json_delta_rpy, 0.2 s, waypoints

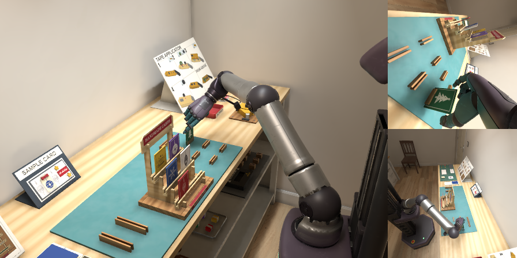R 561 -391 85, 57 -11 -81, 18 98 0, 52, tips 14 1 124, 15 93 125, 6 43 74, -10 40 66, -22 39 60. Base. Camera 160 902 796, 25 -84 -47, -96 -27 -2

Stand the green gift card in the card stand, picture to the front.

{"arm": {"position": {"x": 2.4, "y": 0.2, "z": -2.8}, "rotation": {"roll": -0.1, "pitch": -0.1, "yaw": 0.0}, "grip": 0.55, "index": {"index_x": 0.1, "index_y": 0.7, "index_z": 0.0}, "middle": {"middle_x": 0.0, "middle_y": -0.1, "middle_z": -0.3}, "ring": {"ring_x": -0.1, "ring_y": 0.1, "ring_z": 0.0}, "little": {"little_x": 0.4, "little_y": 0.6, "little_z": -0.7}}}
